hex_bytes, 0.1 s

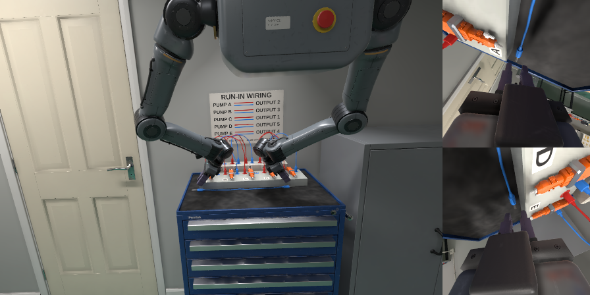R 292 402 1005, 57 79 22, 1 -28 96, 21. L -119 403 1009, -57 79 24, -1 28 -96, 21. Base. Camera 463, -1 23 97, 100 5 0

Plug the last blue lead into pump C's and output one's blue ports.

8367E784380C7FF7F8C7C839813846800800800C7C800800800
